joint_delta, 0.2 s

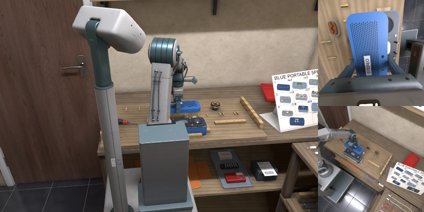R joints 26 9 8 115 -1 56 -107, 447 -134 142, 0 0 -100, -100 2 0, 89. Torso joints 413. Base. Camera -734 58 820, 87 -7 -49, -10 -99 -2

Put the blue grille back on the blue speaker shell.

R522472488548506480464490 B500500500
